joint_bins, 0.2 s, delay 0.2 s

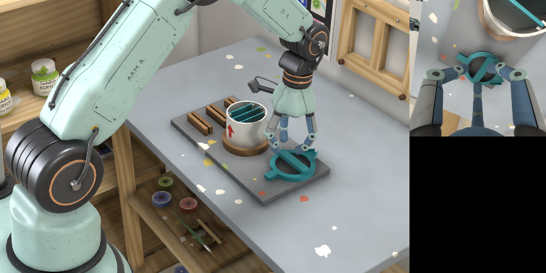R joints -8 35 92 0 51 5, 494 72 904, -11 0 -99, 99 5 -11, 40, tips 0 -28 147, 24 14 146, -24 14 147. Torso joints 277. Base. Camera -234 -822 1762, 41 70 -59, 85 -52 -2

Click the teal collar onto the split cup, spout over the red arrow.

129 130 124 128 130 129 72 128 128 128 128 128 128 128 128 128 128 128 128 128
